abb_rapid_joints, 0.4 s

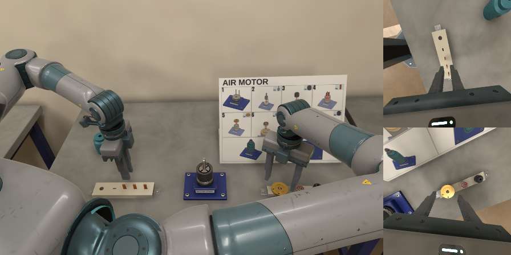R joints 108 66 -120 107 -87 75 -125, 542 -438 910, 0 0 -100, -27 -96 0, 70. L joints 93 20 -95 128 -91 85 30, 416 21 946, 1 -1 -100, 98 21 1, 20. Torso joints 699. Base. Camera -98 -412 1654, 71 28 -65, 32 -94 -6
T_ROB_R: MoveAbsJ [107.5,65.7,-120.1,107.5,-87.3,74.5,-124.7], vmax, fine, tool0;
T_ROB_R: g_MoveTo 69.6;
T_ROB_L: MoveAbsJ [93.0,19.7,-94.7,128.2,-90.9,85.1,30.3], vmax, fine, tool0;
T_ROB_L: g_MoveTo 19.9;
Set_torso [698.9];
Set_base [0.0,0.0,0.0];

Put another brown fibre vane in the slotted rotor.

T_ROB_L: MoveAbsJ [90.7,21.1,-97.6,129.8,-94.5,84.2,34.7], vmax, fine, tool0;
T_ROB_L: g_MoveTo 22.9;
Set_base [-0.1,-0.1,0.0];
